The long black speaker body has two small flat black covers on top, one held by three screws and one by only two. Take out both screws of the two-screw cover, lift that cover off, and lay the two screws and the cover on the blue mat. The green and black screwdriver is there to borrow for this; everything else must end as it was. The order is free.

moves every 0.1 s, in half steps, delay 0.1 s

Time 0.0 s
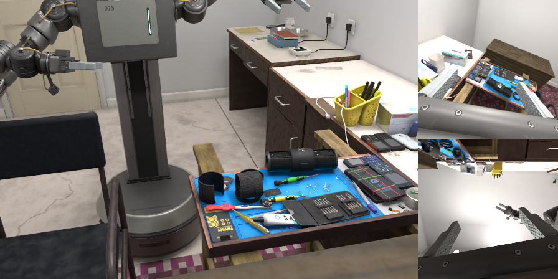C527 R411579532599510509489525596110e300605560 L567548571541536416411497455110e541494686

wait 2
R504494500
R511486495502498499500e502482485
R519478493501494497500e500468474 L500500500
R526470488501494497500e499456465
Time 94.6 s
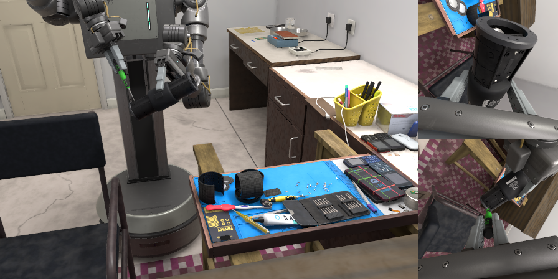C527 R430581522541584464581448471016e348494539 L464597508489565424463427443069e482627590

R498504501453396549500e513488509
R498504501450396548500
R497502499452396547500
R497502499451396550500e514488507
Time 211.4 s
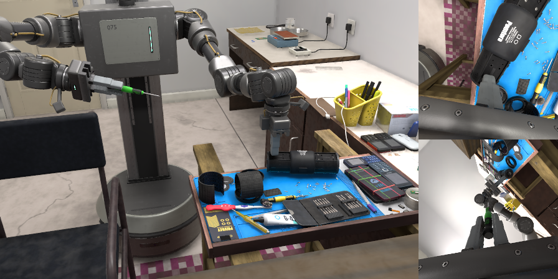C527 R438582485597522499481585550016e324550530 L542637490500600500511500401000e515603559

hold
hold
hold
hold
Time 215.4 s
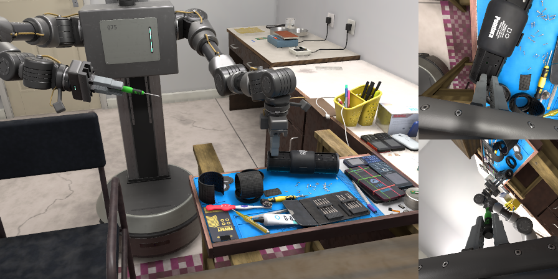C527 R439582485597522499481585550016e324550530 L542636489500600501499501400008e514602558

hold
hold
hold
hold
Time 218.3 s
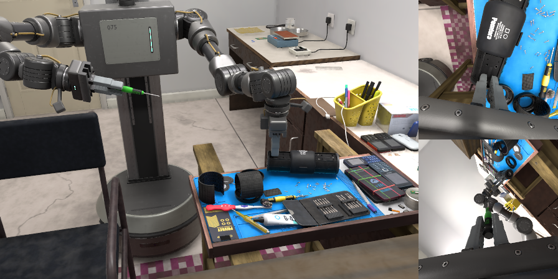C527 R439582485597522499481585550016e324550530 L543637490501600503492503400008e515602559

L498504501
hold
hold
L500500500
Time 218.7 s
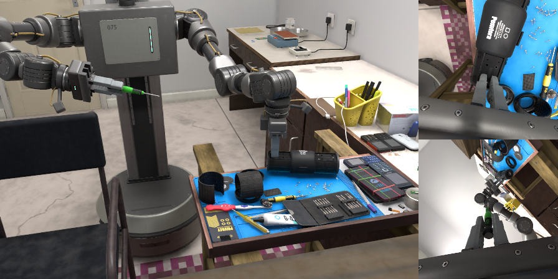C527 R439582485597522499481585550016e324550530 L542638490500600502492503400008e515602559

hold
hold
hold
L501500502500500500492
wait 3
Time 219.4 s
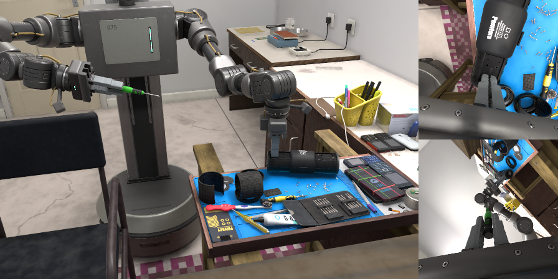C527 R439582485597522499481585550016e324550530 L543638490500600502492503400003e515603559

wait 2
L500500500501500509500
L499500498502498518500
L499502498502498522500
L500502500502500522500
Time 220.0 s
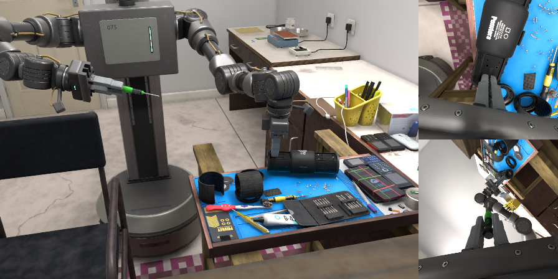C527 R439582485597522499481585550016e324550530 L543638490495600503492503400003e515600558

L500502500502500522500
L500502500501500523500
L500502500501498523500
L502504503501498521500e541404497
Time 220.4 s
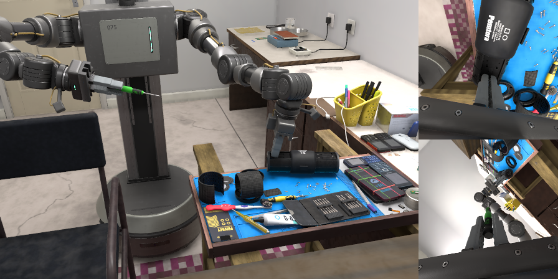C527 R438582485597522499481585550016e324550530 L542638490480598505492503400003e518591556

L499502503501500513500e534416505
L499498503500500507500
Le502504499
L500496500
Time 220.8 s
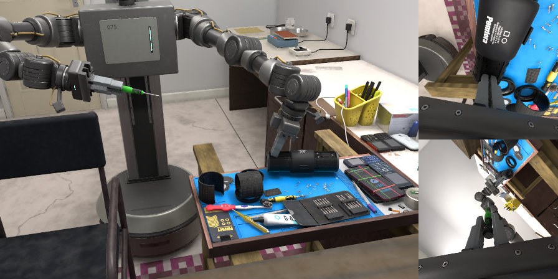C527 R439582485597522499481585550016e324550530 L542638490470595505492503400003e524577557

hold
hold
hold
hold
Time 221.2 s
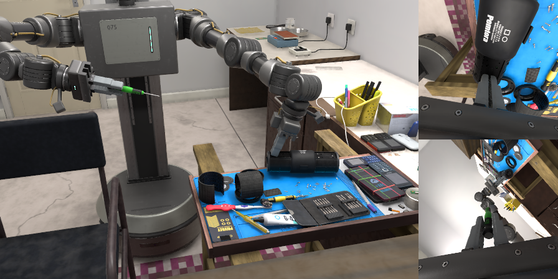C527 R439582485597522499481585550016e324550530 L542637490470595505492503400003e524578557

L502498496500500496500e489528502
Re503494501 L502494496498502489500e477560501
L499486498497506481500
L497480499494510475500
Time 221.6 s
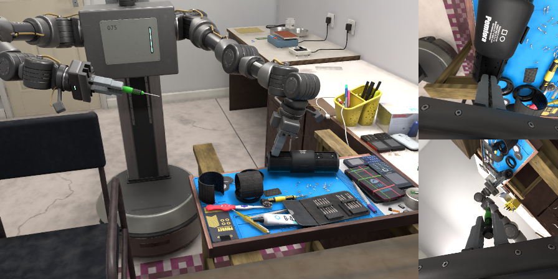C527 R439582485597522499481585550016e325550530 L543637490474597504492502400003e522584556

L494476499491518475500
L492474495488524477500
L485478488487530480500
L478486483487530480500
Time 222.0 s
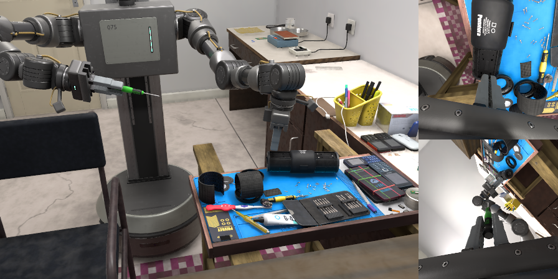C527 R439582485597522499481585550016e325549530 L541632489491600500479498402003e516597557

L472494478487532480500
L464498473485532481500
L460500471485532481500
L459500469484530479500
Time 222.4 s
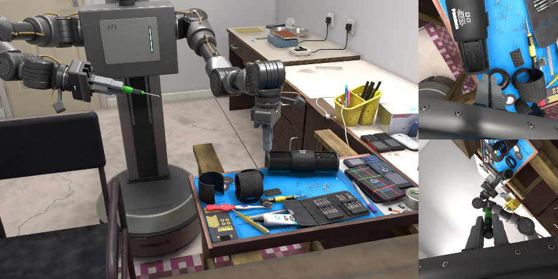C527 R439582485597522499481585550016e325549530 L535631484504600491458494410003e511603558

L459502469484530479500
L459500469485530481500
L459500469487532480500
L459500469487532480500
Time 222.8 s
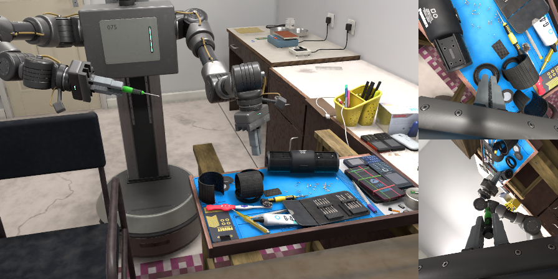C527 R439582485597522499481585550016e325549530 L527631478515597479439492421003e506609558

L459500469485530481500
L457500470485532481500
L457500470485530481500
L460508471486528483500
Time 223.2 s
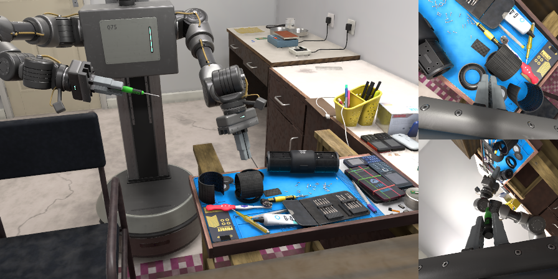C527 R439582485597522499481585550016e325549530 L519631472522592467423496437003e503612559

L468522476489524486500
L478538483492518488500
L487558491496510493500
L495570496
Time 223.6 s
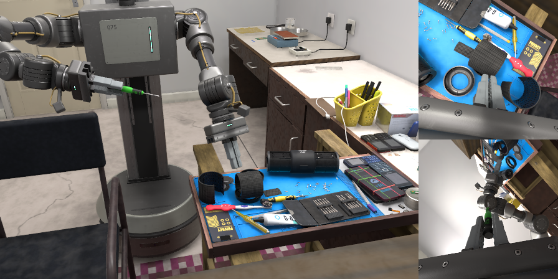C527 R439582485597522499481585550016e325549530 L513636468525587457414500449003e502616562

L500568500
L501556502
L500536500e499518513
L500524500e498512508
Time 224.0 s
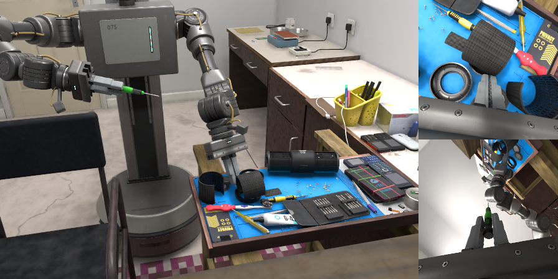C527 R439582485597522499481585550016e325549530 L513648467525587457414500450003e504620565

L500514500
L503508501
hold
hold
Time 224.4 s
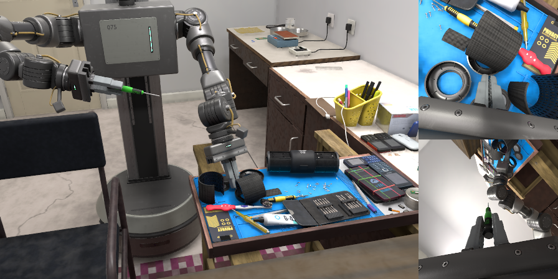C527 R438582485597522499481585550016e325549530 L513650467525586456414500450003e504622566

hold
L500504500
L500500500
L499500503
L499500506
L497502507
L499504506
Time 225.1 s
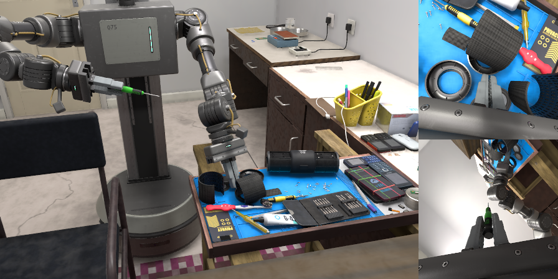C527 R439582485597522499481585550016e325549530 L513650468525587457414500450003e504622566

hold
hold
hold
L500500500500500500510
L500500500500500500507
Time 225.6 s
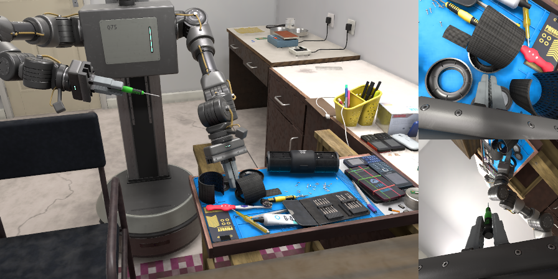C527 R439582485597522499481585550016e325549530 L513651468525587457414500450003e504623566

hold
hold
L500498500
hold
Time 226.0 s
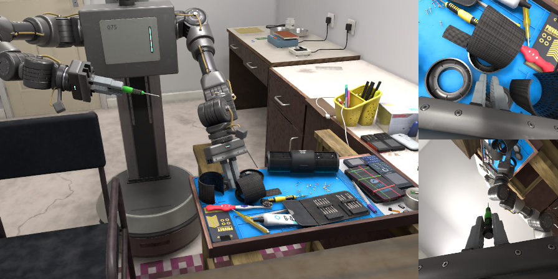C527 R439582485597522499481585550016e325549530 L513651468525587457414500450010e504623566

hold
hold
hold
L500496500
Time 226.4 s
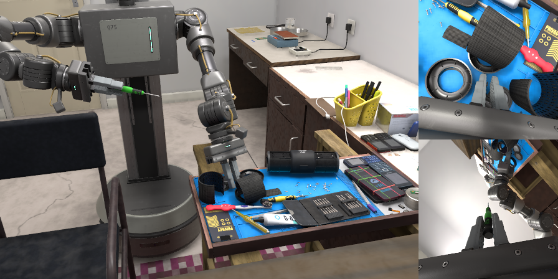C527 R439582485597522499481585550016e325549530 L513651468525587457414500450010e504623566

L498490501
L499476503
L499462503
L499442506
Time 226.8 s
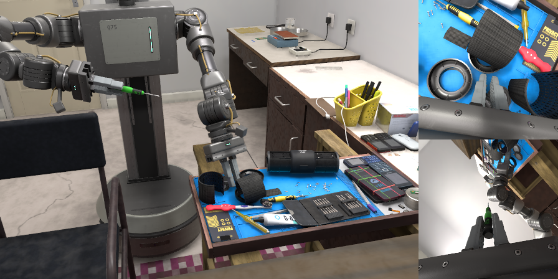C527 R439582485597522499481585550016e325549530 L512649469525587457414500450010e504623566

L498426508
L504422514500498504500
L515428519501494509500
L533450526502488518500
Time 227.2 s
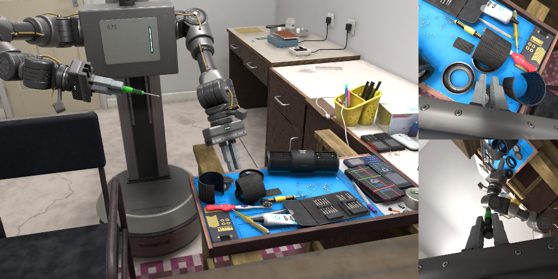C527 R439582485597522499481585550016e325549530 L513636470525587457414499449010e502620564

L548468531502484525500
L559482536503480531500
L564488540503478534500
L564490540503478534500
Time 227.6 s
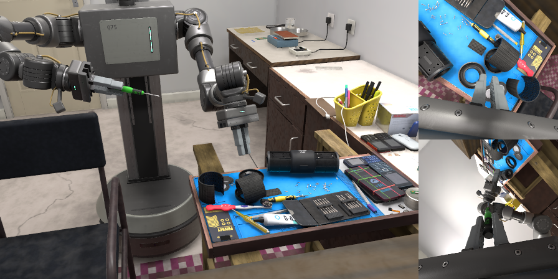C527 R439582485597522499481585550016e325549530 L521628476515590460420487441010e500619562

L564490540503478534500
L565490539503478534500
L567492538503478534540
L568494532503478534540
